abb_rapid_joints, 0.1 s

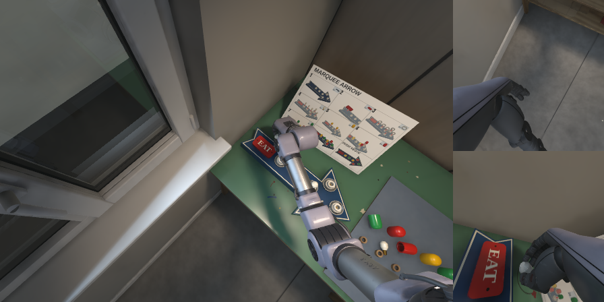R joints 8 7 80 5 -51 -2, 532 -331 903, 1 -5 -100, 100 0 1, 18, tips 13 29 124, 22 62 125, 5 62 125, -12 43 56, -28 40 51. L joints -34 0 51 6 -32 0, -168 256 660, -79 -9 -61, -61 -3 79, 96, tips 15 12 123, 26 -105 124, 5 -106 125, -16 -106 122, -40 -102 103. Torso joints 646. Base. Camera 214 -15 1733, 35 -10 -93, -27 -96 0
T_ROB_R: MoveAbsJ [8.4,6.7,79.9,4.6,-50.9,-1.6], vmax, fine, tool0;
T_ROB_R: g_MoveTo 18.2;
T_ROB_R: Set_thumb [13.1,29.1,124.1];
T_ROB_R: Set_index [21.8,62.2,125.0];
T_ROB_R: Set_middle [5.0,62.4,125.0];
T_ROB_R: Set_ring [-11.8,43.4,55.5];
T_ROB_R: Set_little [-27.7,40.0,50.9];
T_ROB_L: MoveAbsJ [-34.5,0.1,50.7,6.1,-31.8,-0.3], vmax, fine, tool0;
T_ROB_L: g_MoveTo 96.0;
T_ROB_L: Set_thumb [15.0,12.1,123.1];
T_ROB_L: Set_index [25.9,-105.5,124.4];
T_ROB_L: Set_middle [5.0,-106.2,125.3];
T_ROB_L: Set_ring [-16.1,-106.4,121.7];
T_ROB_L: Set_little [-39.7,-102.0,103.2];
Set_torso [646.1];
Set_base [0.0,0.0,0.0];

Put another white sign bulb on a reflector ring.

T_ROB_R: MoveAbsJ [7.3,8.8,81.7,10.8,-51.7,-1.8], vmax, fine, tool0;
T_ROB_R: g_MoveTo 2.8;
T_ROB_R: Set_thumb [14.3,41.6,120.9];
T_ROB_R: Set_index [21.8,56.4,123.2];
T_ROB_R: Set_middle [5.0,55.5,122.1];
T_ROB_R: Set_ring [-11.6,43.5,55.5];
T_ROB_R: Set_little [-27.3,39.3,51.4];
T_ROB_L: MoveAbsJ [-34.5,0.0,50.7,6.0,-31.7,-0.3], vmax, fine, tool0;
T_ROB_L: Set_thumb [15.0,12.0,123.1];
T_ROB_L: Set_index [25.9,-105.4,124.4];
Set_base [0.1,0.0,0.0];
